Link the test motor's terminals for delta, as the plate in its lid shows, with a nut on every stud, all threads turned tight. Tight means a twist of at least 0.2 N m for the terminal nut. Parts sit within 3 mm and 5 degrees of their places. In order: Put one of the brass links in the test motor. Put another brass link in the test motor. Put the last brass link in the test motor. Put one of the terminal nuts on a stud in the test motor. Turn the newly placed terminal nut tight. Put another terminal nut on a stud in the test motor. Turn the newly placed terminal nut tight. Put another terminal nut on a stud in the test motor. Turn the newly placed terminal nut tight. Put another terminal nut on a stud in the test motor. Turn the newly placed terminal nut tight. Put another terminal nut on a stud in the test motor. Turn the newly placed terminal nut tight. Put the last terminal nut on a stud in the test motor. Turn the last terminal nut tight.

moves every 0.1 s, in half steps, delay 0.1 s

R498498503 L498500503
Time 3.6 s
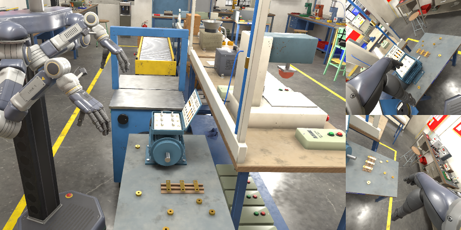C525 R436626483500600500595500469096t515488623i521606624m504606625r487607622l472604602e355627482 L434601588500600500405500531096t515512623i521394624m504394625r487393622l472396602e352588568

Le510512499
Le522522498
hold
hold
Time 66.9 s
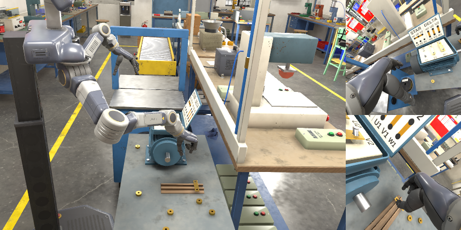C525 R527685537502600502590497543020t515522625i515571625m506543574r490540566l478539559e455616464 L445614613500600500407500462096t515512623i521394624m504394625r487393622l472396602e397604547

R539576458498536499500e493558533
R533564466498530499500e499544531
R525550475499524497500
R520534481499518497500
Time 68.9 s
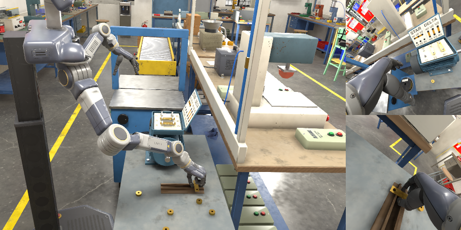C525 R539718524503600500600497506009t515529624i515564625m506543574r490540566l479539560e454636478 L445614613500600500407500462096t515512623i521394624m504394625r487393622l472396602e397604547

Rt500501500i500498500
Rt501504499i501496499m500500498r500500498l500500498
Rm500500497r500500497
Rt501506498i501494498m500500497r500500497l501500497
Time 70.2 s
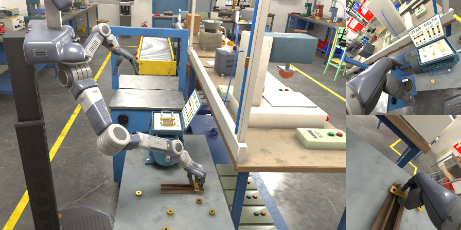C525 R539716524503600500600497506007t515531625i515562626m507544569r490541561l479540556e454635477 L445614613500600500407500462096t515512623i521394624m504394625r487393622l472396602e397604547

R497468501
R497466501
R497468501
R497478501
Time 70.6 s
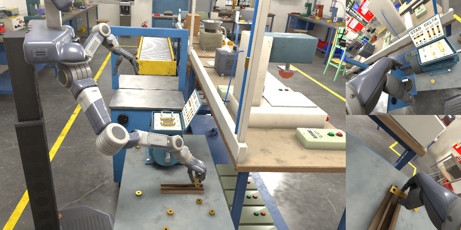C525 R539711524503600500600497506007t515531625i515562626m507544569r490541561l479540556e453633475 L445614613500600500407500462096t515512623i521394624m504394625r487393622l472396602e397604547

hold
hold
hold
R485472510500482500500e503474479
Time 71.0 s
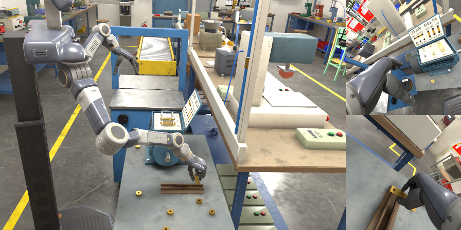C525 R539708524503600500600497506007t515531625i515562626m507544569r490541561l479540556e453632474 L445614613500600500407500462096t515512623i521394624m504394625r487393622l472396602e397604547

R471442518500466500500e503448458
R460420526500454500500e505428450
R452412537502448501500e511416456
R450410545500446500500e517408466
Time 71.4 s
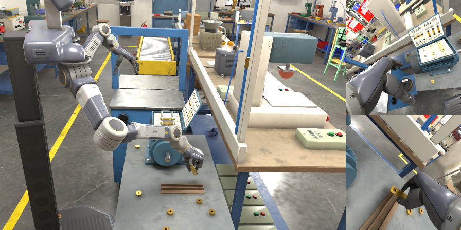C525 R533695528503600501595497532007t515531625i515562626m507544569r490541561l479540556e454623467 L445614613500600500407500462096t515512623i521394624m504394625r487393622l472396602e397604547

R453412552500446500500
R454414557502448501500
R455416564502450501500
R458418568500452500500
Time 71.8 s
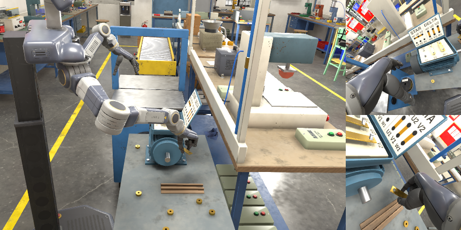C525 R523677540502600502575497566007t515531625i515562626m507544569r490541561l479540556e457605462 L445614613500600500407500462096t515512623i521394624m504394625r487393622l472396602e397604547

R458422571499454502500
R460426576500456500500
R462428580500458500500e534478530
R463434583502460501500e539480540
